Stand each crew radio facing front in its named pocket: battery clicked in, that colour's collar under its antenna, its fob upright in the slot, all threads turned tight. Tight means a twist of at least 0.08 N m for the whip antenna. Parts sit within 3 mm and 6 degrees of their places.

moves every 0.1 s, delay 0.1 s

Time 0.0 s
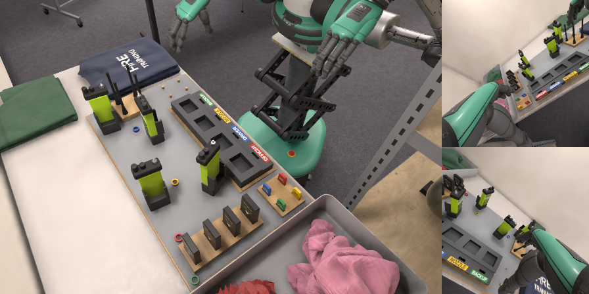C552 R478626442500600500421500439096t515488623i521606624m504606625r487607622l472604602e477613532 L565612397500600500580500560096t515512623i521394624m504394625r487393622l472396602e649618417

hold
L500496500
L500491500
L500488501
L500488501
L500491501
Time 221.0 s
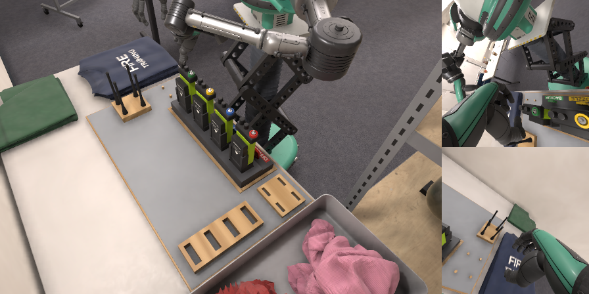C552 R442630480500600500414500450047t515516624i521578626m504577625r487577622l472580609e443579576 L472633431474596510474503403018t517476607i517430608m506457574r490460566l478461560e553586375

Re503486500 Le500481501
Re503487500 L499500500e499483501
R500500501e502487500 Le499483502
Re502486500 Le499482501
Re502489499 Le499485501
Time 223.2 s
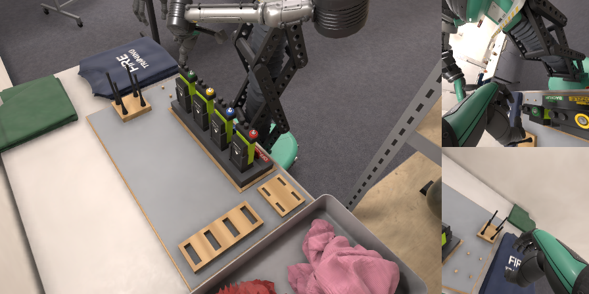C552 R442629480500600500413500450047t515516624i521578626m504577625r487577622l472580609e445563575 L472633431474596510474503403018t517476607i517430608m506457574r490460566l478461560e551566376

L486496495497496501500
L476493492495493501500e490506502
L466490490494490502500e485511504
L458486487494486502500e482513505
L451482484494481503500e478516507
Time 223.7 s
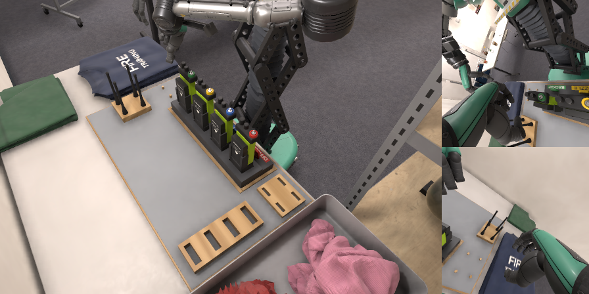C552 R442629480500600500413500450047t515516624i521578626m504577625r487577622l472580609e445563575 L459629426472596498489494401018t517476607i517430608m506457574r490460566l478461560e544570378

L446478481496477503500e477520509
L445474478499472503500e477523512
L446473475502467503500e477524514
L450474470505463502500e479526517
L456480466510460500500e481527519
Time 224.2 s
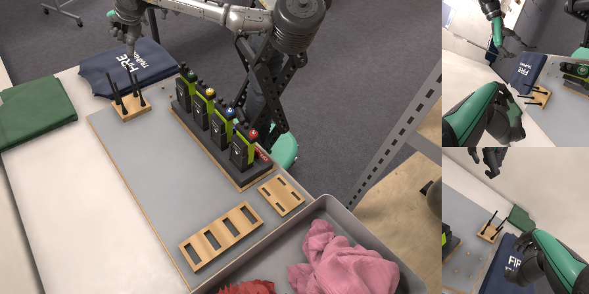C552 R442629480500600500413500450047t515516624i521578626m504577625r487577622l472580609e445563575 L431617413474595483539495408018t517476607i517430608m506457574r490460566l478461560e532582384

L464487462514458498500e483527521
L473496459517458496500e486528522
L483506459518458494500e489527522
L491516461519460493500e492526522
L497523466519464492500e495523521
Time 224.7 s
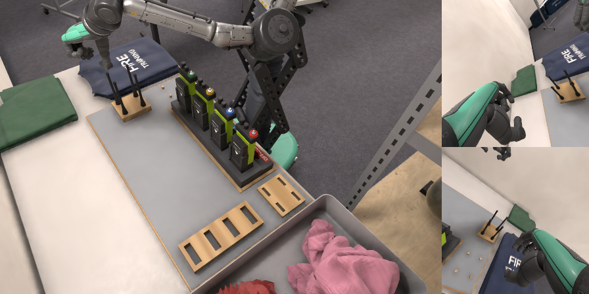C552 R442629480500600500413500450047t515516624i521578626m504577625r487577622l472580609e445563575 L419617394490599500591509459018t517476607i517430608m506457574r490460566l478461560e524595395

L503528471518468491500e496520520
L506528478516473491500e497516517
L507525484513479492500e499513514
L506519490509485495500e500509510
L504511495505492497500e500505506
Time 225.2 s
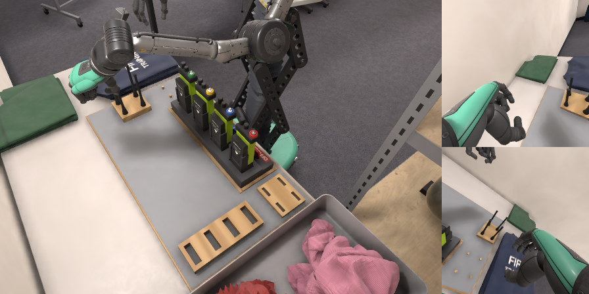C552 R442629480500600500413500450047t515516624i521578626m504577625r487577622l472580609e445563575 L422629385498597525600501504018t517476607i517430608m506457574r490460566l478461560e523603403

L501504498
L500501500
L500499500499500500500
hold
B500500501
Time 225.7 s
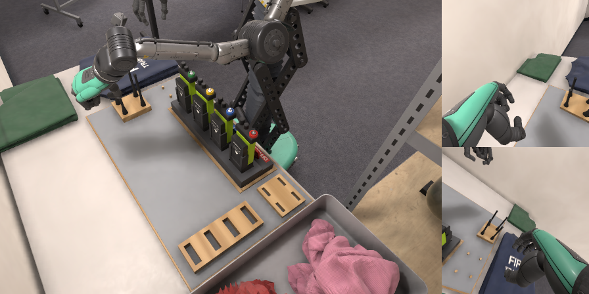C552 R442629480500600500413500450047t515516624i521578626m504577625r487577622l472580609e445563575 L423630384498597526600500506018t517476607i517430608m506457574r490460566l478461560e523603404

B500502508
B499506521
B498510536
B497513550
B497516561
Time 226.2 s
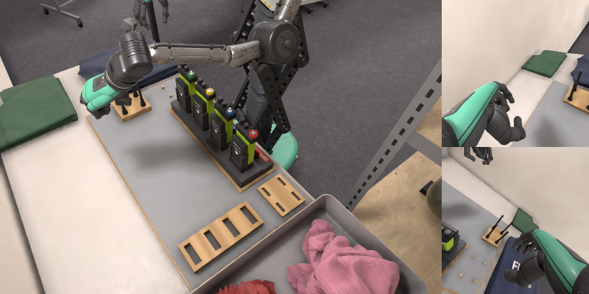C552 R445629469500600500419500442047t515516624i521578626m504577625r487577622l472580609e441563563 L435630371496597525599500516018t517476607i517430608m506457574r490460566l478461560e534603400

B497518569
B496519574
B495519577
B495520576
B496519573
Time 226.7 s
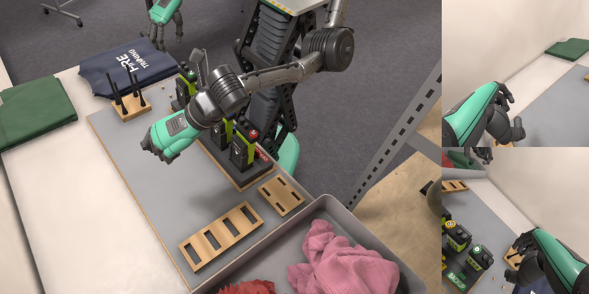C552 R463629438500600500437500423047t515516624i521578626m504577625r487577622l472580609e434563528 L479631341489597524591500541018t517476607i517430608m506457574r490460566l478461560e566603395

B497517566
B497514557
B498512545
B499508532
B500504517
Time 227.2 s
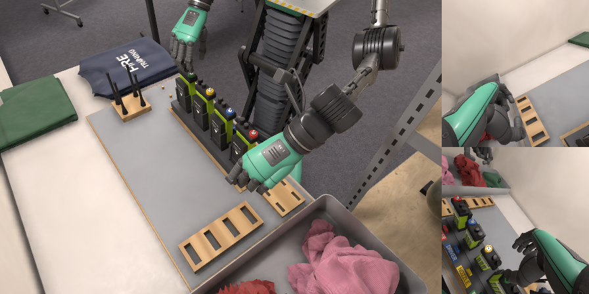C552 R481629419500600500452500412047t515516624i521578626m504577625r487577622l472580609e435563502 L515631327485597521582500557018t517476607i517430608m506457574r490460566l478461560e590603396

hold
hold
hold
hold
L501500500
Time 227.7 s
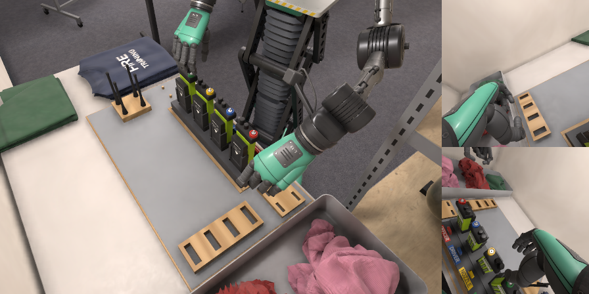C552 R481629419500600500453500412047t515516624i521578626m504577625r487577622l472580609e435563501 L516630327485597521581500558018t517476607i517430608m506457574r490460566l478461560e591603397

hold
hold
hold
hold
Rt500499500i500502500
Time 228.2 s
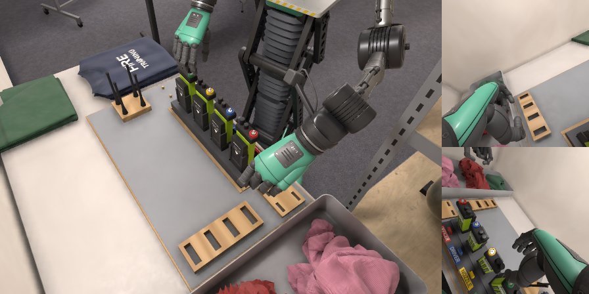C552 R482629419500600500453500412047t515516624i521578626m504577625r487577622l472580609e435563501 L516630327485597521581500558018t517476607i517430608m506457574r490460566l478461560e591603397

Rt500493501i501509501m500506501r501494498l501498500
Rt500483501i502518501m501515501r502474484l503482496
Rt500476499i502523498m502523500r502465465l507462479
Rt500480498i502515498m502522499r502473452l505464461
Ri501510498r501489463l504481459
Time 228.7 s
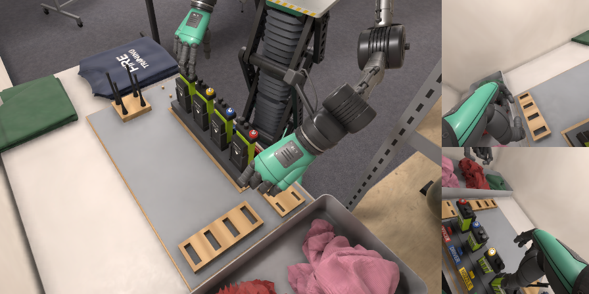C552 R482629418500600500453500412093t515492624i523601625m505600626r489541585l478542587e435563501 L516631327485597521581500558018t517476607i517430608m506457574r490460566l478461560e591603397

Rr501498485l501496476
Rr500500498
Rr500500498l501500498
Rr500501496l500500498
Rr500501497
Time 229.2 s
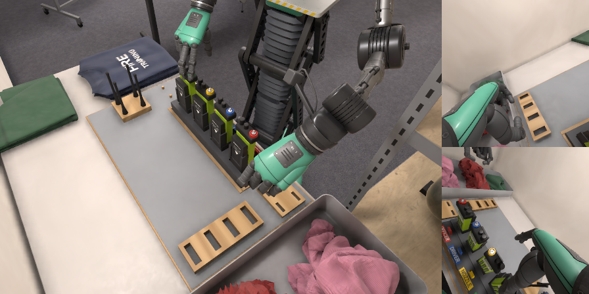C552 R482629418500600500453500412096t515488623i524604625m506606625r490540567l479538562e435563501 L516630327485597521581500558018t517476607i517430608m506457574r490460566l478461560e591603397

Rl500500498
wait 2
R501500500500500499500l500501499
R503500499500500498500
R505500499499500496500e500509505
R507499498499500494500e501515507
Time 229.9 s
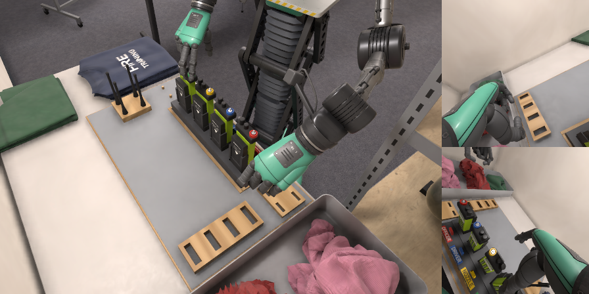C552 R483629418503600500453501412096t515488623i523604625m506606625r490540566l479539560e435564502 L516630327485597521581500558018t517476607i517430608m506457574r490460566l478461560e591603397

R508499498498501493500e501516508
R508499498498501491500e502517509
R508499498498501490500e502519512
R506498498497502489500e504522515
R504497498497503488500e505524517
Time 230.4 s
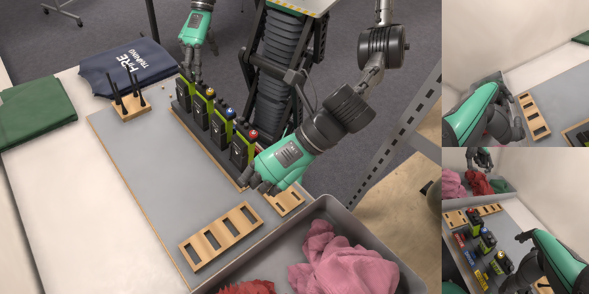C552 R487629417519598496452506413096t515488623i523604625m506606625r490540566l479539560e436574507 L516630327485597521581500558018t517476607i517430608m506457574r490460566l478461560e591603397

R500498499497504488500e506525520
R496499500496505488500e507525523
R492499501496506488500e508523526
R487500504496507489500e510522528
R482501506496507490500e512521531
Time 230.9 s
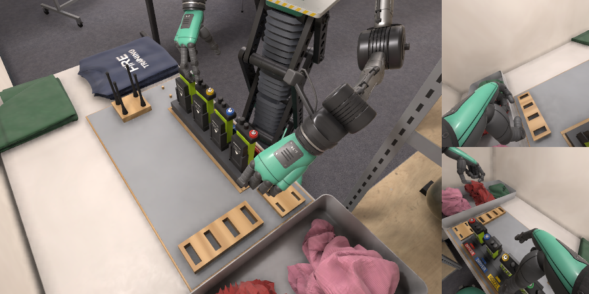C552 R485628417539592488446512417096t515488623i523604625m506606625r490540566l479539560e439586519 L516630327485597521581500558018t517476607i517430608m506457574r490460566l478461560e591603397

R477503509496508491500e513518533
R472505513497509492500e513514534
R469506516497509494500e513510534
R466508519498509496500e514508534
R465508522498509497500e514504534
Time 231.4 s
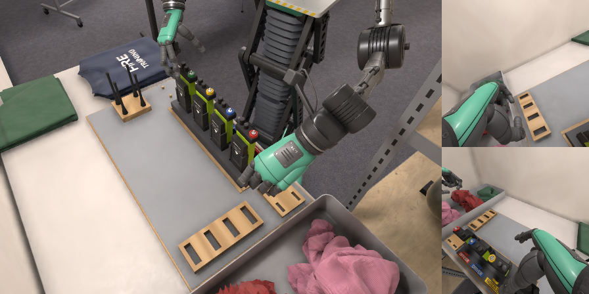C552 R471630423547585477436515425096t515488623i523604625m506606625r490540566l479539560e446593537 L516631327485597521581500558018t517476607i517430608m506457574r490460566l478461560e591603397

R464508524499509499500e513500533
R464508526499508500500e513497531
R465507528500507501500e512494530
R467506528500507502500e511492527
R469505528501506503500e510491524
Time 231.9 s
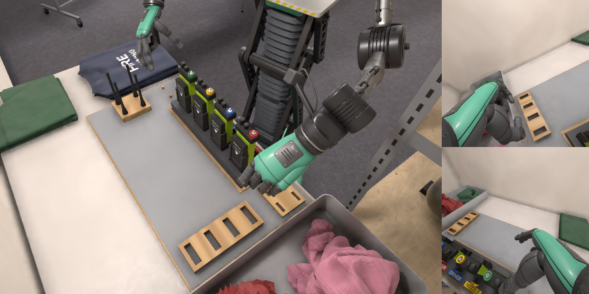C552 R452634436544585469426514434096t515488623i523604625m506606625r490540566l479539560e452590553 L516630327485597521581500558018t517476607i517430608m506457574r490460566l478461560e591603397

R472503526501505504500e509490522
R474502525502504504500e507488519
R477501522502503504500e505488516
R480499520502502504500e504488514
R483499517501502504500
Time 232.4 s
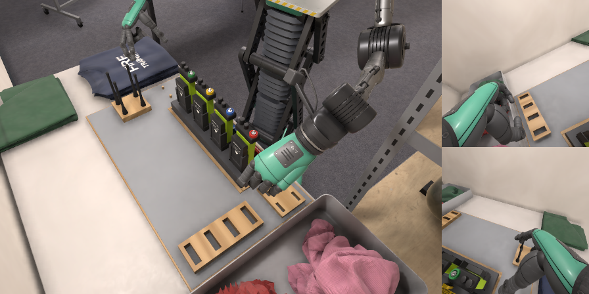C552 R438635448536588469421511440096t515488623i523604625m506606625r490540566l479539560e455584563 L516630327485597521581500558018t517476607i517430608m506457574r490460566l478461560e591603397

R486498515501501504500
R488498512501500503500
R491498509501500503500
R494499506e500495503
R497499504e499495501
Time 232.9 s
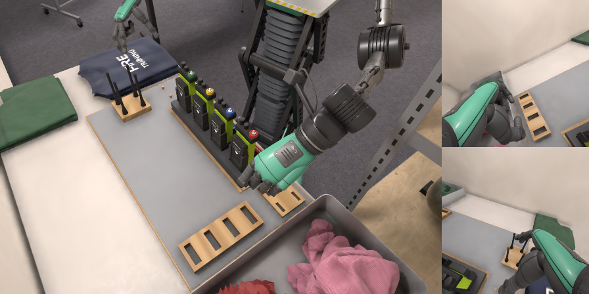C552 R432634454530590469420507441096t515488623i523604625m506606625r490540566l479539560e456581566 L516630327485597521581500558018t517476607i517430608m506457574r490460566l478461560e591603397

hold
R499499500
hold
R500500500
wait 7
R498506500500499501500t500507502i500497501m500498500
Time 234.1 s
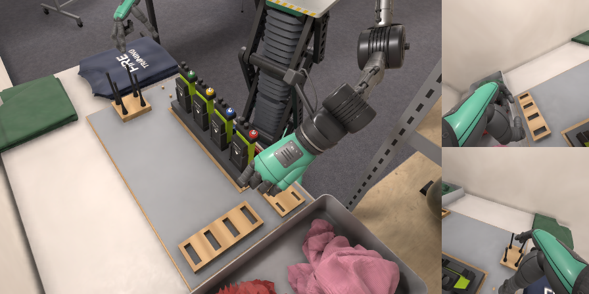C552 R432634454530590469420507441096t515488623i523604625m506606625r490540566l479539560e456580567 L516630327485597521581500558018t517476607i517430608m506457574r490460566l478461560e591603397

R494513500500498501500t500513502i500492501m500492500
R485522499499494501500t500515501i500489500m500488500
R476529500499489502500t500511500m500488500
R467533502498485503500t500508499i500496498m500488500
R460534504497483503500t500510500i500494499m500488500
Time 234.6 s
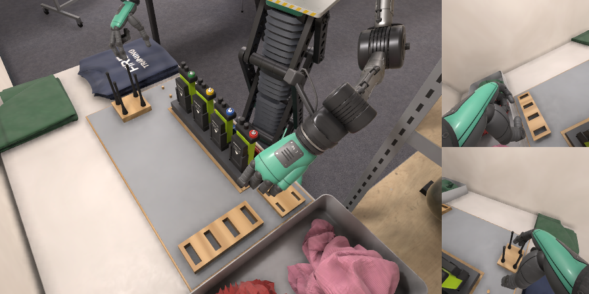C552 R425644454532591472427505432072t515505625i523592626m506592625r490540566l479539560e452579562 L516630327485597521581500558018t517476607i517430608m506457574r490460566l478461560e591603397

R461539506496483504500t500513500i500488500m500488500
R470546508496483504500t500511500i500488500m500488500
R487551505497484503500t500509500i500488500m500488500
R502550498497486503500t500508500i500488500m501493500
R512544493498490502500t500502500i500495500m501495500
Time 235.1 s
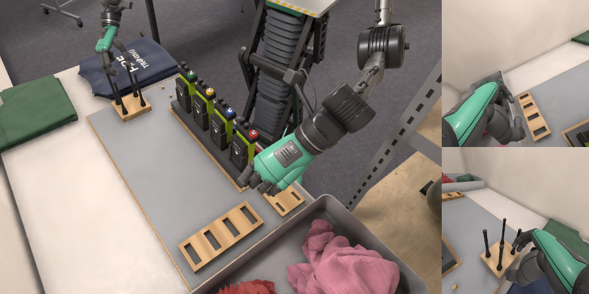C552 R411667456536590477450497413039t515520625i523576625m506573626r490540566l479539560e455598549 L516630327485597521581500558018t517476607i517430608m506457574r490460566l478461560e591603397

R516534491499494502500t500503500i500495500m500497500
R514522492t500505499m500496499r500500499l500500499
R510513494500499501500t500501500i500499500m500499500r500499500
R505506497t500501500i500499500r500499500
Rr500500501l501500500
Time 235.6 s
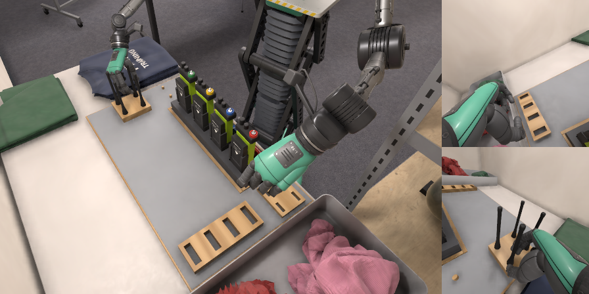C552 R417681452536591478457495410029t515525624i523570625m507569625r490540566l478539559e459605543 L516630327485597521581500558018t517476607i517430608m506457574r490460566l478461560e591603397

R500500500r500501500
hold
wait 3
R499504500t500504500i500496500m500496500
R498508500t500505500i500495500m500495500
R498509499500499499500t500505500i500495500m500494500
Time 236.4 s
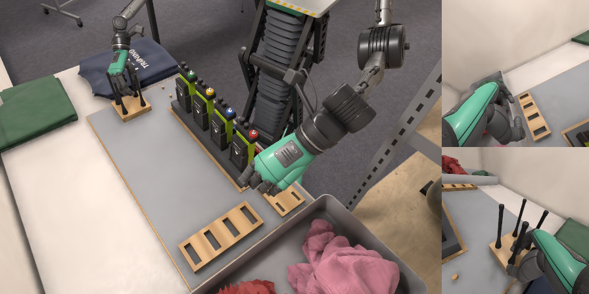C552 R417682452536591478457495410023t515528625i523566626m507566626r490540566l479539559e459606542 L516630327485597521581500558018t517476607i517430608m506457574r490460566l478461560e591603397

R499507499t500505500i500495500m500494500
R500505499t500504500i500495500m500494500
Rt500505500i500495500m500494500
R500501501t500503500i500494500m500494500
Rt500500499i500494500m500496500
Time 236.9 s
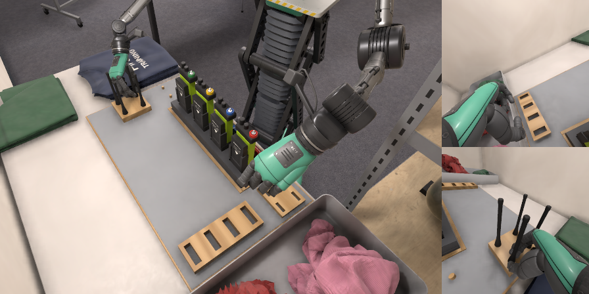C552 R417684452537590478458495409011t515532625i524559626m507559626r490540566l479539559e459607539 L516630327485597521581500558018t517476607i517430608m506457574r490460566l478461560e591603397

Rt500505498i500498499m499497498
Rt501513496i499497498m499495497r500500498l500500499
Rt502520494i499495497m499492496r500500497l500500497
R501500501t502519494i498492497m499491496r500500497
R500494501r500500497l501500497
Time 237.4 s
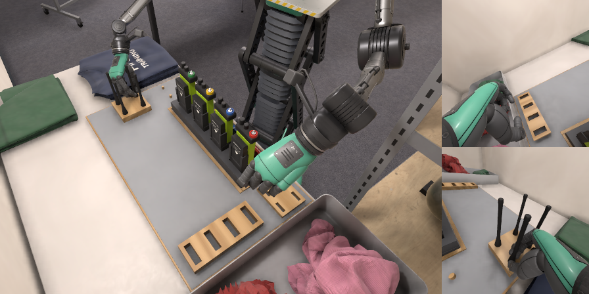C552 R417684452537590478458495409008t515535624i524558625m506559626r490540563l479539557e459607540 L516630327485597521581500558018t517476607i517430608m506457574r490460566l478461560e591603397

R500485501r500500497
R500473500t501511497i499494498m500493497r500500497l501501498
R501463500500499500500r500500497l500500498
R504451499500497501500t501512496i499493497l500500498e487474522
R509442496500495501500t502515495i499492497m500492496r500501497l500500498e484468522
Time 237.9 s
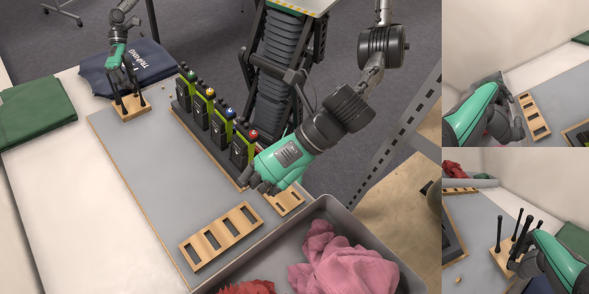C552 R417669452536591479460495409009t515534624i523558625m506558626r490540559l479540553e456599548 L516630327485597521581500558018t517476607i517430608m506457574r490460566l478461560e591603397

R521440490500492500500t502517494m500491496l500501498
R533444484500489500500
R544454476500488501500i498492497r499501499l500501499
R550462469500488501500l500501499
R551465464500489501500
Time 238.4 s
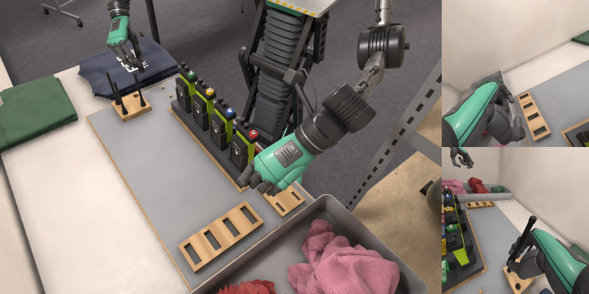C552 R436643443537592486477495403008t515535624i523558625m507559626r490542557l478541551e450588552 L516630327485597521581500558018t517476607i517430608m506457574r490460566l478461560e591603397

R548464461500490501500m499490495r500502499
R546466458500491501500
R546469456500492501500
R547474455500493500500t501511497i499494498m500493497
R548478453500494500500
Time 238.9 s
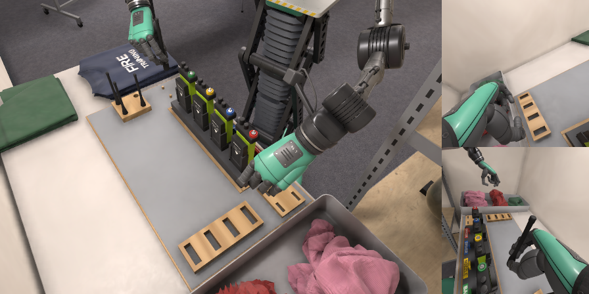C552 R460627422537593493492495400009t515535624i523558625m506559626r490543556l478541551e448596533 L516630327485597521581500558018t517476607i517430608m506457574r490460566l478461560e591603397

R550485452500495501500
R550491451499496501500t502513496
R551497452499497500500t502515495i499493498m499492496
R551501452500497500500t502517494i499492497m499491495
R551506452500498501500m499490495
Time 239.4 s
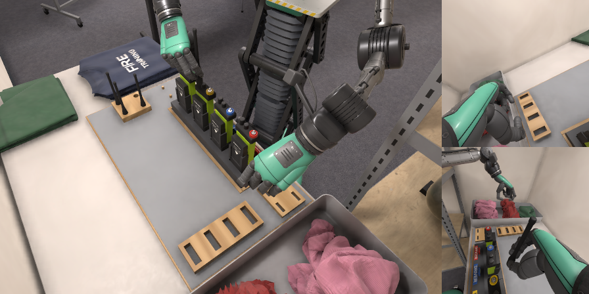C552 R487624398537593496500496400008t515535624i524558625m506559626r490543556l478541551e454604504 L516630327485597521581500558018t517476607i517430608m506457574r490460566l478461560e591603397

R550509452499498501500
R549512454499498501500i498492497
R546513457499497500500
R539513463499497500500
R530512471499497501500
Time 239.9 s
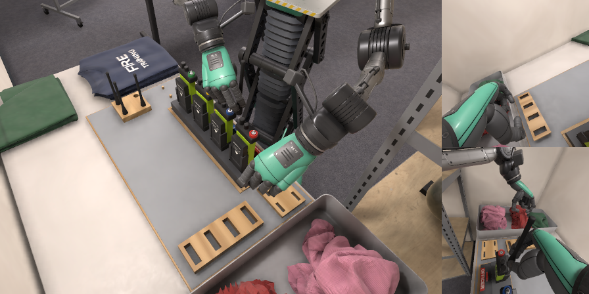C552 R512629375536593498505496400008t515535624i524557625m506558626r490543556l478541551e469604480 L516631327485597521581500558018t517476607i517430608m506457574r490460566l478461560e591603397

R519510481499497501500
R510508490499497500500
R503504496
Rt502512496i499494498m500493497
hold
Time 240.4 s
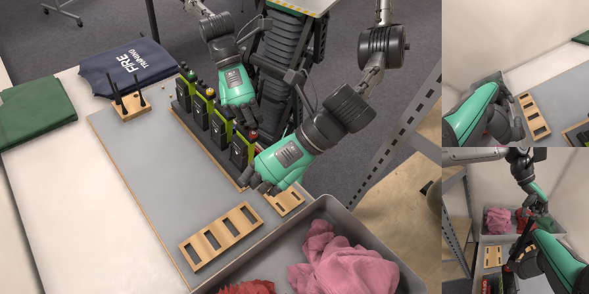C552 R518632370535593499509495401008t515534624i524557625m506559626r490543556l478541551e474603475 L516630327485597521581500558018t517476607i517430608m506457574r490460566l478461560e591603397

hold
hold
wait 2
R500502501
R499505501499500499500
R499507502
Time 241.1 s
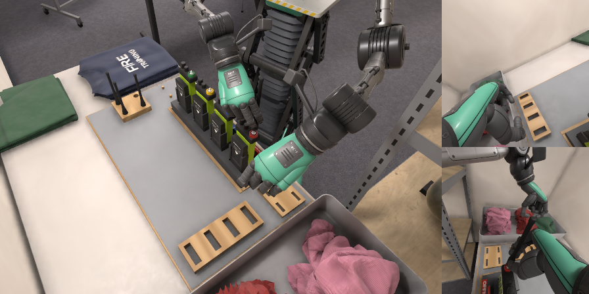C552 R517633370536593498509495401009t515534624i524557625m507559626r490543556l478541551e474603475 L516630327485597521581500558018t517476607i517430608m506457574r490460566l478461560e591603397

R499507502499500499500
R500507501
R500506500499502500500
R501503501500512500500
R502501502500524500500
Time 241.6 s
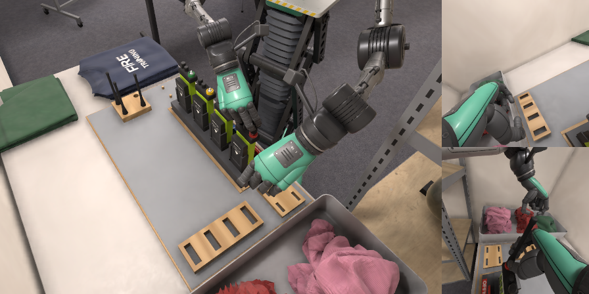C552 R517636370537593496506493400009t515534624i524558625m507558626r490543556l478541551e475606478 L516631327485597521581500558018t517476607i517430608m506457574r490460566l478461560e591603397

R503501503500534500500t502514496i498493498m499492497
R503501503500540500500t502515495i498492497m499491496
R503500502500543500500t502517494m499490495e528512500
R504500501500543500500e518499489
R504500501500538501500e508489480
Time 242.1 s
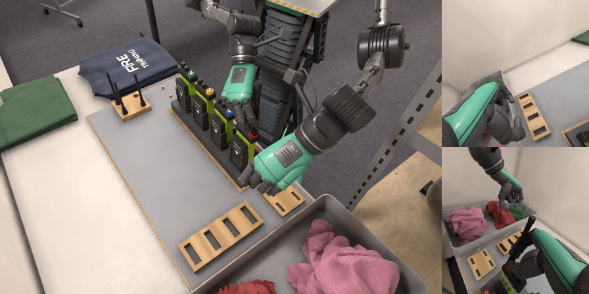C552 R517636371527593475445494417008t515535624i524557625m507559626r490543556l478541551e485612480 L516630327485597521581500558018t517476607i517430608m506457574r490460566l478461560e591603397

R502500500500532501500i498492497e505485477
R500500500500519501500
hold
R500500500501501500500t503514496m499491496
Rt503511497i499494498m499493497
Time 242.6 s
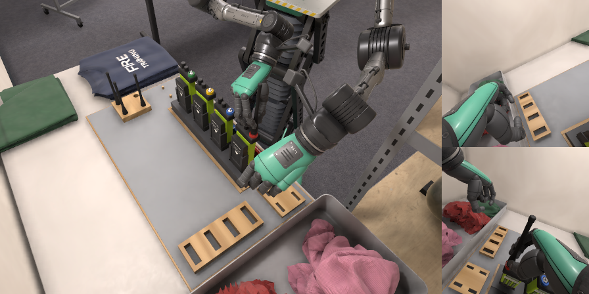C552 R518636371515593466418493443008t515535624i524557625m506559626r490543556l478541551e487608474 L516631327485597521581500558018t517476607i517430608m506457574r490460566l478461560e591603397

R501500500500500500500
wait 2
R500500500
hold
Rt501506498i499497499m500496498
Rt499500500i500499500m500499500
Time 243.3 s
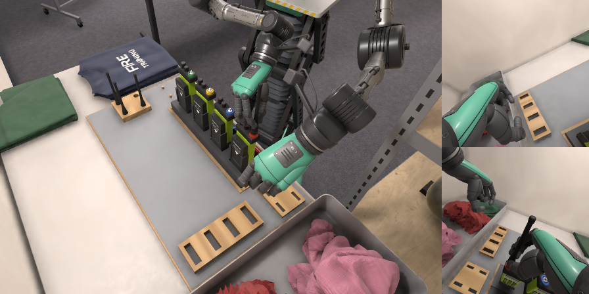C552 R518636371515593466418493443011t515533624i524559626m506559626r490543556l478541551e487608474 L516630327485597521581500558018t517476607i517430608m506457574r490460566l478461560e591603397

Rt500499500i500501500m500501500
Rt500499500i500502500m500502500
Rt500498500i500502500m500503500
Rt501497500i500503500m500503500
Rt501492500i500508500m500509500r500498503l500500502
Ri500509500r500499503l500499503
Rt500495500r500498506l501498506
Rr500500504l500499504
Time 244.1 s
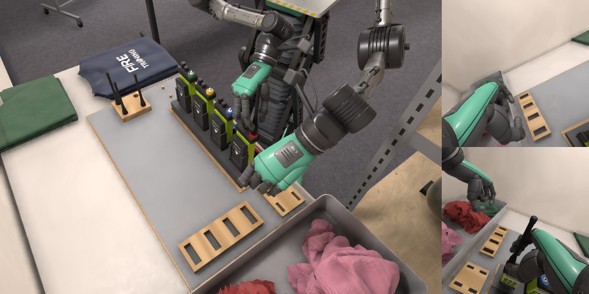C552 R518636371515593467418493443028t515525624i524568625m506569626r490542559l478541553e487608474 L516630327485597521581500558018t517476607i517430608m506457574r490460566l478461560e591603397

Rr500499502
Rr500500502l500500502
hold
Rr500500502
Rr500500502l501500501
Rl501500501
R499497503e493496499
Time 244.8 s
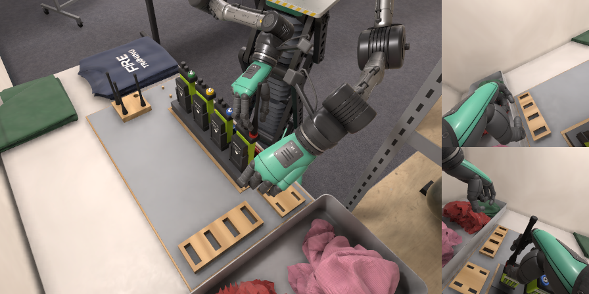C552 R518636371515593466418493443030t515524624i524569626m506570626r490541565l479540559e487608474 L516630327485597521581500558018t517476607i517430608m506457574r490460566l478461560e591603397

R497492507r500499501l500500501e485493499
R491488513t500501500i500499500m501499500e478494504
R484489518500498499500
R472491523500497499500
R457496529500496499500
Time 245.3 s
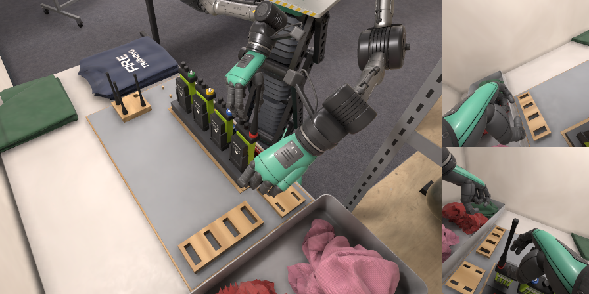C552 R511632378517593466420493441029t515525624i524569626m507569626r490540566l479539559e476607478 L516631327485597521581500558018t517476607i517430608m506457574r490460566l478461560e591603397

R447499534500496499500e457500545
R442501537500496499500e457496551
R442501538500497499500e460492554
R443502540500497499500e465488557
R445502542500497499500e469483559
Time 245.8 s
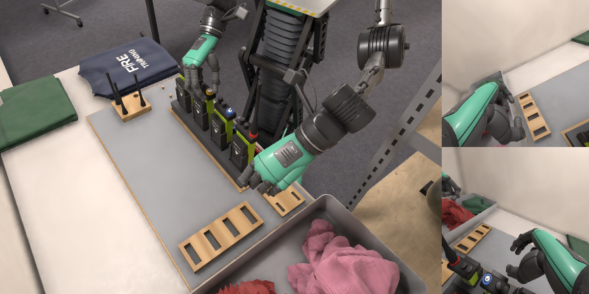C552 R482632396520592467424494436029t515525624i524569626m507569626r490540566l479539559e455605504 L516631327485597521581500558018t517476607i517430608m506457574r490460566l478461560e591603397

R446502544500497499500e473477562
R448504546500497499500e477472563
R449506548e482466562
R450510549500498499500
R451513548500497499500
